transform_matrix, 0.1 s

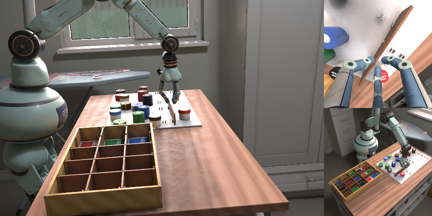R 571 21 82, 0 0 -100, 100 1 0, 20, tips 0 -18 147, 16 9 147, -16 9 147. Base. Camera 441 -1333 475, 6 95 -30, 100 -8 -4
matrix: -0.013 1.000 0.003 0.571 1.000 0.013 0.001 0.021 0.001 0.003 -1.000 0.082; gripper: 0.020; thumb: 0.000 -0.018 0.147; index: 0.016 0.009 0.147; middle: -0.016 0.009 0.147
base: 0.000 0.000 0.000

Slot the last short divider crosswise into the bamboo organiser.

matrix: -0.013 1.000 0.003 0.571 1.000 0.013 0.001 0.021 0.001 0.003 -1.000 0.065; index: 0.015 0.009 0.146; middle: -0.015 0.009 0.147
